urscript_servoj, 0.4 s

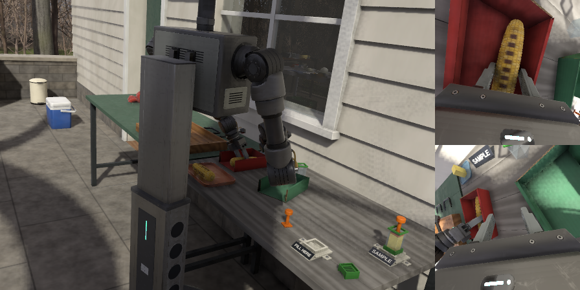R joints 9 14 -36 114 -26 -74 89, 472 -68 132, 55 25 -79, -23 -87 -44, 57. L joints 48 31 -82 81 -36 -19 106, 540 129 34, 28 -43 -86, -23 -90 37, 51. Torso joints 921. Base. Camera -972 -1021 724, 71 63 -31, 68 -72 9
servoj([0.1576, 0.2479, -0.6330, 1.9813, -0.4502, -1.2904, 1.5596]) # right
rq_move(123) # right
servoj([0.8340, 0.5361, -1.4260, 1.4058, -0.6311, -0.3396, 1.8564]) # left
rq_move(137) # left
set_torso([0.921])
set_base([0.000, 0.000, 0.0000])

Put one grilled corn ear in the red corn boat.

servoj([0.1686, 0.2324, -0.6368, 1.9618, -0.4553, -1.2911, 1.5547]) # right
servoj([0.8388, 0.5513, -1.4202, 1.4332, -0.6451, -0.3453, 1.8707]) # left
set_base([0.000, 0.000, 0.0001])
